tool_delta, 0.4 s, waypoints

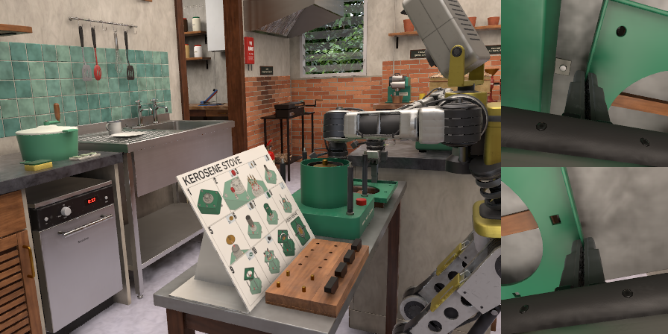R 469 401 1635, 1 100 0, 45 0 89, 3. L 288 401 1449, 0 100 -1, 45 1 89, 3. Base. Camera 1207, -1 20 98, 100 4 0

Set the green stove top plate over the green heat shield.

R502488344500500500497 L500487344499500500497
